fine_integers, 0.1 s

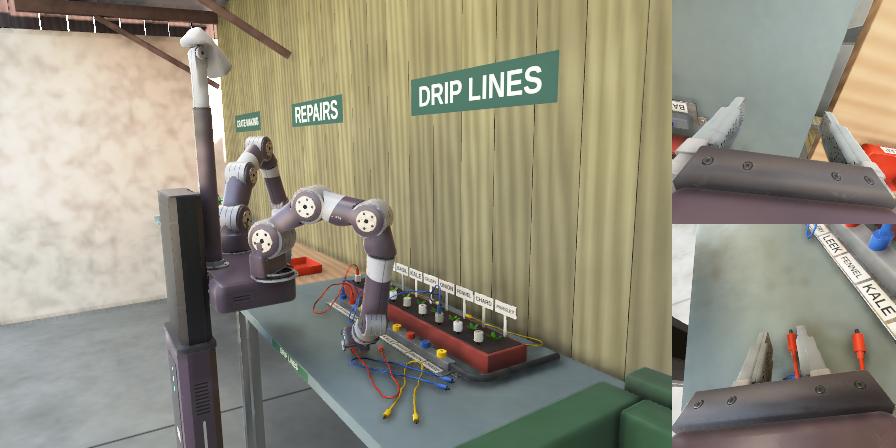R 274 -229 33, 14 80 -58, 98 -19 -2, 33. L 323 433 156, 0 0 -100, 0 100 0, 94. Base. Camera -391 -1460 636, 45 88 -17, 89 -46 -4
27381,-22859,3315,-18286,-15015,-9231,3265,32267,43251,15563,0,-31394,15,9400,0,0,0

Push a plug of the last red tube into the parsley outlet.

28196,-22529,2413,-18276,-15032,-9219,2180,32269,43266,15557,0,-31394,33,9400,1,0,-1
